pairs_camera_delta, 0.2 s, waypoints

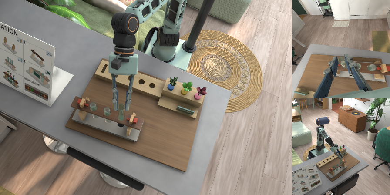R -89 26 804, -8 93 36, -99 -5 -10, 26. Base. Camera 974, 10 -44 -89

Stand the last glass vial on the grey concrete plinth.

position x=-3 y=+13 z=+27 rotation rx=+0.7 ry=-0.2 rz=+0.2 grip=-4
